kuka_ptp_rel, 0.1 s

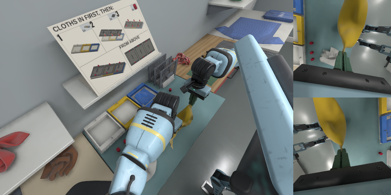R joints 126 34 -81 109 106 -97 -11, 437 -109 269, 0 9 -100, 100 -3 -1, 2. L joints 142 30 -101 107 115 -82 -17, 437 89 264, -1 -8 -100, -100 1 0, 2. Torso joints 430. Base. Camera 279 320 821, 50 -42 -76, -72 -69 -9

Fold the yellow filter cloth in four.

R: PTP_REL {A1 0.56, A2 0.39, A3 0.87, A4 1.09, A5 1.09, A6 -0.42, A7 0.66}
R: GRIP(0.0)
L: PTP_REL {A1 0.73, A2 0.69, A3 0.88, A4 1.22, A5 0.94, A6 -0.39, A7 1.07}
L: GRIP(1.3)
